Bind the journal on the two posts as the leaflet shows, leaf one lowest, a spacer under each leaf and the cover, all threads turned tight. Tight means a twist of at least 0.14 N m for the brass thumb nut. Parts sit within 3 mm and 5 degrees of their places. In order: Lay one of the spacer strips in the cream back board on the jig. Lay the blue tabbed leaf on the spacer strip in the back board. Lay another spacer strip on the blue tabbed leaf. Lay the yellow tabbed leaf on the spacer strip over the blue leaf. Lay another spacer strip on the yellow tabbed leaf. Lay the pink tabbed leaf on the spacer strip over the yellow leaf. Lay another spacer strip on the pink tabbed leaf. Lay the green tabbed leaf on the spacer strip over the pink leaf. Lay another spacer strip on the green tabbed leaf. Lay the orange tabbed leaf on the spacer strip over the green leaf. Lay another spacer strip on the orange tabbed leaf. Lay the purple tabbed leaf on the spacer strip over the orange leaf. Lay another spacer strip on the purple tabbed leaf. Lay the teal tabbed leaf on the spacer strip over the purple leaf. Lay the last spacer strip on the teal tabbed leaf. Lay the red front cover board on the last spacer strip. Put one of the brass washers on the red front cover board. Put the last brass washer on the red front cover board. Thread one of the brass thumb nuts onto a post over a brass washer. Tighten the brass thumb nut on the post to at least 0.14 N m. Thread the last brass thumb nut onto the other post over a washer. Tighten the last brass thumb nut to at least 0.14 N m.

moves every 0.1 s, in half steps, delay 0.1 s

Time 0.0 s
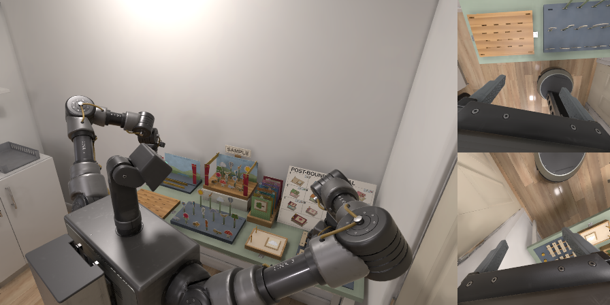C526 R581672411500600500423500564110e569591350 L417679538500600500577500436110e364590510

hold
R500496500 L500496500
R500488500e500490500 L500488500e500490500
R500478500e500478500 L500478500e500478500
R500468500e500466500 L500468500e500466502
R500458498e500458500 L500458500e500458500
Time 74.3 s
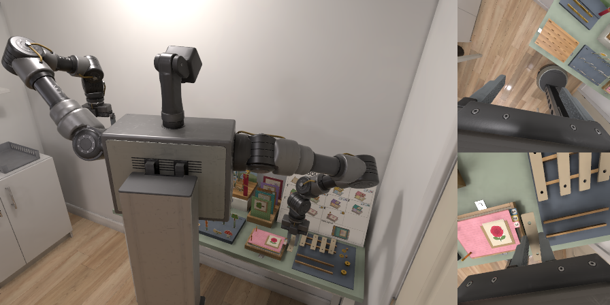C526 R574731495500600500592500460021e618621466 L361628550500600500600500493110e334539496

R382502562
R384502560
R396502555
R425502540
R453500525
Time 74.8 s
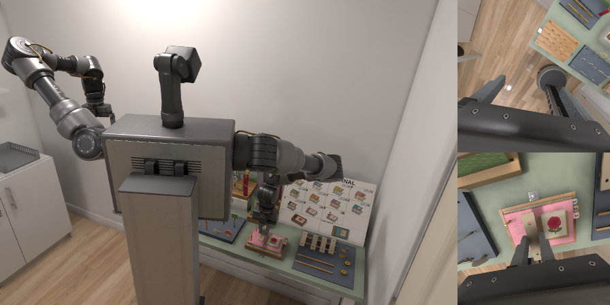C526 R545731510500600500592500460021e602635495 L361628550500600500600500493110e334539496

R476498511
R490500506
hold
hold
hold
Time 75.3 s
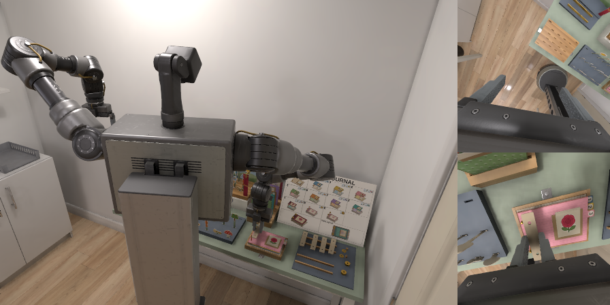C526 R541731513500600500592500460021e596637501 L361628550500600500600500493110e334539496

hold
hold
R500500498
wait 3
R492500504
R486500508
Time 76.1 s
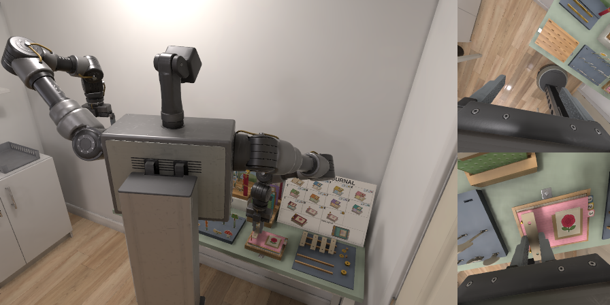C526 R541731512500600500592500460021e596637501 L361628550500600500600500493110e334539496

R484502507
R486502508
R490502506
R494502504
R498504500
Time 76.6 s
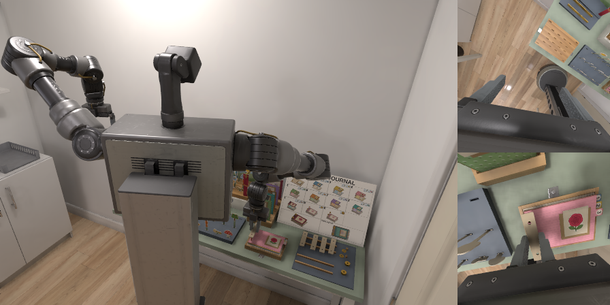C526 R537731514500600500592500460021e593639504 L361628550500600500600500493110e334539496

R500506498
R500508500
R500510500
R500514500
R500520500
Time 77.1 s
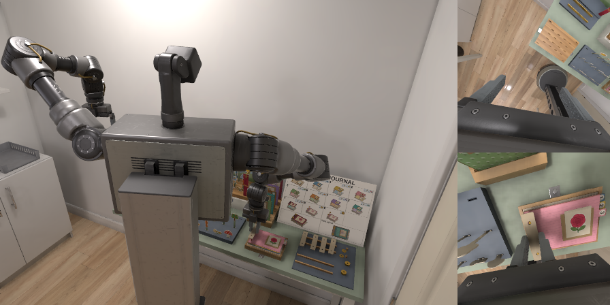C526 R537734514500600500592500460021e592640503 L361628550500600500600500493110e334539496

R500522500
R500522500
R500516498
R500510500
R500504500
